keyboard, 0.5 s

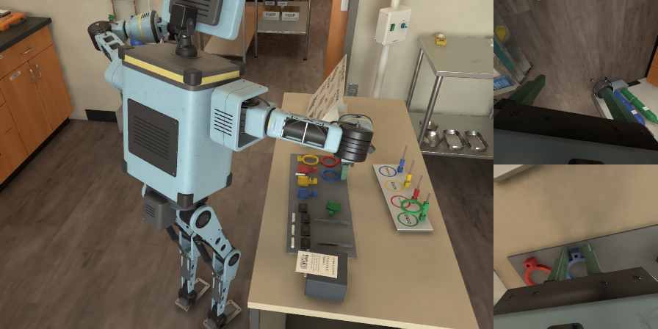R 365 971 1217, 0 100 -2, -11 -2 -99, 29. L -326 746 1728, -12 97 20, -80 -21 56, 110. Base. Camera 992, -1 60 80, 100 1 0

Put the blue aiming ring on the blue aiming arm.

R> x29
